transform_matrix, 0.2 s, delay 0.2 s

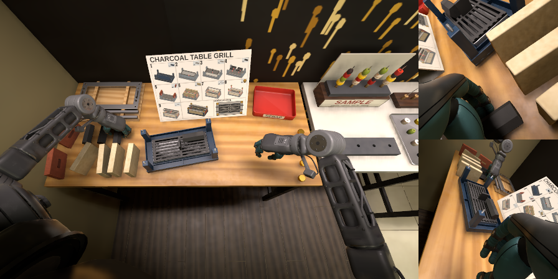R 515 3 163, 2 2 -100, -17 99 1, 20, tips 15 29 124, 24 65 125, 6 64 125, -10 40 66. L 275 599 25, -19 25 -95, -60 74 31, 45, tips 15 -16 125, 24 -76 126, 6 -77 126, -10 -41 66. Base. Head 35 66. Camera 208 34 825, 33 23 -91, 58 -81 0
right matrix: -0.986 -0.166 0.016 0.515 -0.166 0.986 0.015 0.003 -0.019 0.013 -1.000 0.163; gripper: 0.020; thumb: 0.015 0.029 0.124; index: 0.024 0.065 0.125; middle: 0.006 0.064 0.125; ring: -0.010 0.040 0.066
left matrix: -0.779 -0.597 -0.193 0.275 -0.628 0.739 0.245 0.599 -0.004 0.312 -0.950 0.025; gripper: 0.045; thumb: 0.015 -0.016 0.125; index: 0.024 -0.076 0.126; middle: 0.006 -0.077 0.126; ring: -0.010 -0.041 0.066
base: 0.000 0.000 0.000
head: 0.619 1.154

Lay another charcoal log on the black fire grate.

right thumb: 0.016 0.029 0.125; middle: 0.005 0.064 0.125
left matrix: -0.779 -0.597 -0.193 0.275 -0.628 0.739 0.246 0.599 -0.004 0.312 -0.950 0.024; gripper: 0.032; thumb: 0.015 -0.022 0.125; index: 0.024 -0.068 0.126; middle: 0.006 -0.069 0.126
